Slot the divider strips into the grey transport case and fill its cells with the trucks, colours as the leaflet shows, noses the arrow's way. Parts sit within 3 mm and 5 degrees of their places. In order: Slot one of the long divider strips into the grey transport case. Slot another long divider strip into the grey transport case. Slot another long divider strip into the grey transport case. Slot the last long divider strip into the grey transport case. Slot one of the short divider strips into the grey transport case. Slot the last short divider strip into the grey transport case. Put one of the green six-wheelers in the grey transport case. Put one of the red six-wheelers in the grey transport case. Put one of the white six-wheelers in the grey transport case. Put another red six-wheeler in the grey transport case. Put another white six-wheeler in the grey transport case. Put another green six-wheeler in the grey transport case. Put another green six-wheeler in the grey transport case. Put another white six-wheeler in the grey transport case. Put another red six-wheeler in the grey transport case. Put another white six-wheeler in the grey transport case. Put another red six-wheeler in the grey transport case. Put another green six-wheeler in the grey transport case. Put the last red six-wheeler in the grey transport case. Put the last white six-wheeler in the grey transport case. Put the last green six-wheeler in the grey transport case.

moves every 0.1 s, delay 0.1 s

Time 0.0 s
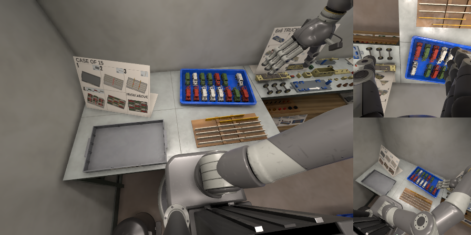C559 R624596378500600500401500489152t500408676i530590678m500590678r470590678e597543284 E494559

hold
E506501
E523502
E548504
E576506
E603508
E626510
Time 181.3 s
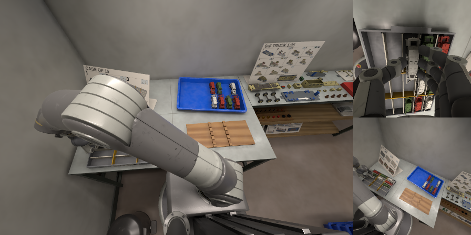C557 R392669321499599513493487599021t500477675i530521678m500521678r470521678e470546284 E495557

R501523499
R501519500
R500513500
R500506500
R500501500
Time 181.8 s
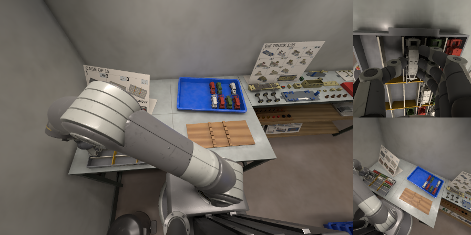C557 R392678321499599512494488599021t500477675i530521678m500521678r470521678e467550285 E495557

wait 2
Rt500513496i500491497m500492497r500491497
Rt500504499i500497499m500497499r500497499
Rt500499500i500501500m500501500r500501500
R500501500t500498500i500502500m500502500r500502500
Rt500498500i500503500m500503500r500503500
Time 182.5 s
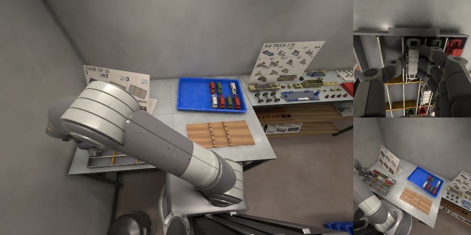C557 R392677321499599512494488599024t500476676i530522678m500522678r470523678e467550285 E495557

Rt500498500
hold
Rt500498500
R500499500t500497500
R500491500
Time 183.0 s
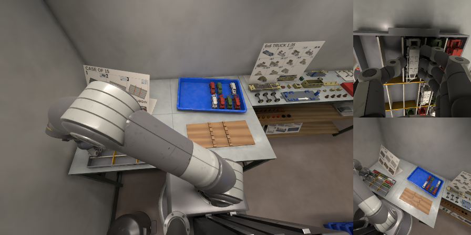C557 R392678321499599512494488599027t500475675i530525678m500525678r470525678e467550285 E495557

R502481501
R511477503t500499500
R524479506500501500500
R540486510500503500500
R552492513500506499500
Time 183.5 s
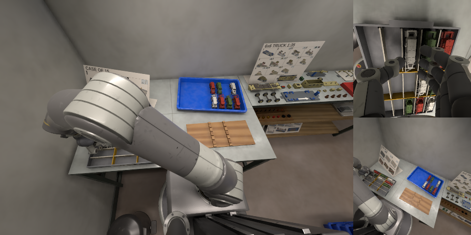C557 R399668323499599513495487599029t500472675i530525678m500525678r470525678e477541284 E495557

R557497514499510499500
R558499513499512500500
R559499515499514499500
R558498515499515499500
R557499517499515499500
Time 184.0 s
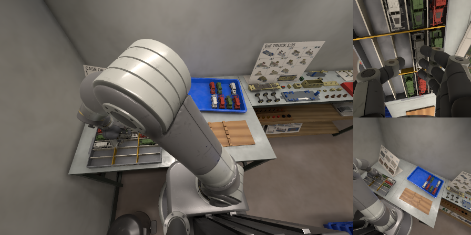C557 R431666331501599511516488598029t500472675i530525678m500525678r470525678e493530284 E495557

R556500519499515500500
R556499521499515500500
R555499523499515499500
R554499525499515499500
R552500528499515500500
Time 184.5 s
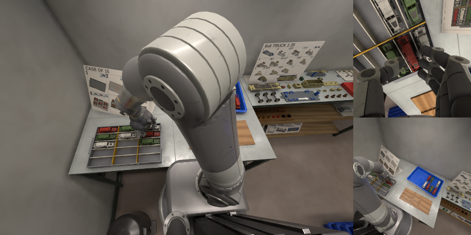C557 R462666342504600509544490589029t500472675i530525678m500525678r470525678e507525287 E495557

R551500530500515500500
R551500531500515499500
R549499533499514500500
R548500535499514500500
R547500538500515500500
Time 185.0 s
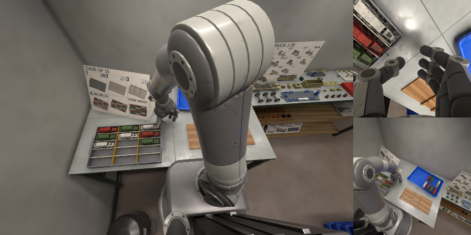C557 R491666360505600505567493574029t500472675i530525678m500525678r470525678e512526294 E495557

R545500539500515500500e497508522
R543500541500515500500e496510525
R542501543500515500500
R541501544500515500500
R540500545500515500500
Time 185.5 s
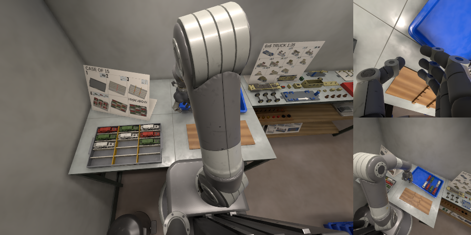C557 R515666382505600503586494551029t500472675i530525678m500525678r470525678e512532309 E495557

R539500544500514500500
R540500544501514500500
R540500545501515501500
R539500545501515501500
R539501545501514500500
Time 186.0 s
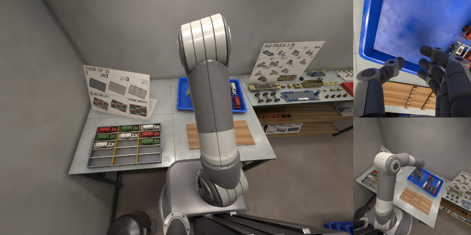C557 R537666407505600500597495524029t500472675i530525678m500525678r470525678e516544329 E495557

R539501545501514500500
R540501545501514501500
R540501544501513501500
R536502540501509501500
R531504535501505500500
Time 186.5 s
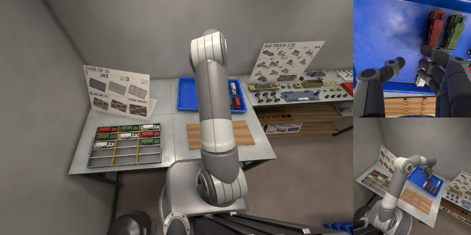C557 R559667432504600499600496499029t500472675i530525678m500525678r470525678e527563348 E495557

R522508526501503500500
R513510515
R505506506
hold
R500499500
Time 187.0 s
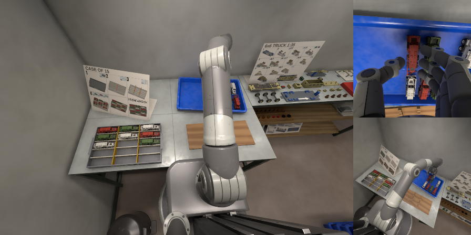C557 R568670442503600499600497495029t500472675i530525678m500525678r470525678e533572354 E495557

hold
hold
hold
R500504500
R500509499
R500514499
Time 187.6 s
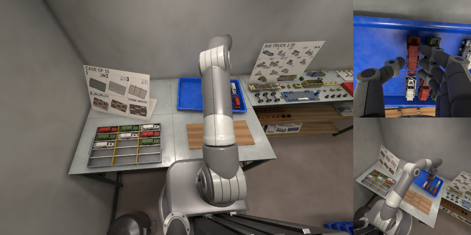C557 R568672442503600500600497495029t500472675i530525678m500525678r470525678e532573354 E495557

R499515500
R500513500
R500508500
R500504499
hold
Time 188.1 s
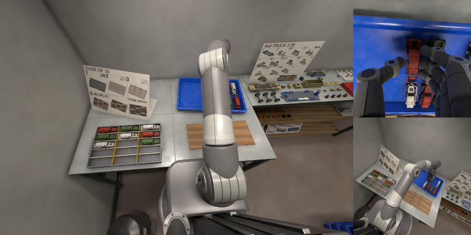C557 R568678442503600500600497495029t500472675i530525678m500525678r470525678e532575355 E495557

R500500500
hold
Rt500503501i500495500m500496500r500495500
Rt500504501i500494500m500495500r500494500
Rt500504500m500495500
Rt500501500i500499500m500495500r500499500
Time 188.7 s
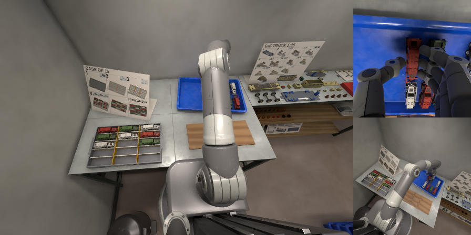C557 R568678442503600500600497495025t500474676i530521679m500522678r470522679e532575355 E495557

Rt500505498i500497499m500498499r500497499
Rt500512496i500493498m500495498r500494498
Rt500519493i500490497m500492497r500490497
Rt500521492i500489496m500490497r500489496
R500498500r500489496
